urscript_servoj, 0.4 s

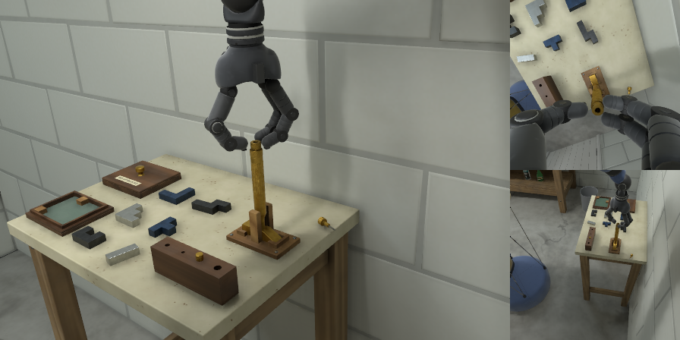R joints 125 6 -147 91 -37 34 -155, 858 -47 194, 0 1 -100, 86 -52 0, 21, tips 0 -22 158, 15 21 160, -15 21 160. Torso joints 681. Camera 188 -531 509, 74 54 -40, 56 -83 -7
servoj([2.1775, 0.0987, -2.5607, 1.5799, -0.6408, 0.5871, -2.7100])
rq_move(220)
set_thumb([0.000, -0.022, 0.158])
set_index([0.015, 0.021, 0.160])
set_middle([-0.015, 0.021, 0.160])
set_torso([0.681])

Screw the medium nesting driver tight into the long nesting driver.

servoj([2.1762, 0.1033, -2.5547, 1.5795, -0.6489, 0.5862, -2.7264])
rq_move(236)
set_thumb([0.000, -0.017, 0.158])
set_index([0.015, 0.016, 0.160])
set_middle([-0.015, 0.016, 0.160])
